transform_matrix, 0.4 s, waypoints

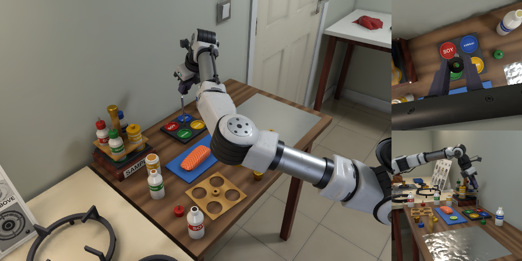R 920 -127 197, 47 -8 -88, -18 -98 0, 23. Base. Camera 300 578 735, 50 -61 -62, -80 -60 -5
matrix: 0.861 -0.181 0.475 0.920 -0.161 -0.983 -0.084 -0.127 0.482 -0.004 -0.876 0.197; gripper: 0.023
base: 0.000 0.000 0.000

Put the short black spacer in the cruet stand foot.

matrix: 0.861 -0.181 0.475 0.926 -0.160 -0.984 -0.083 -0.128 0.482 -0.004 -0.876 0.194; gripper: 0.013
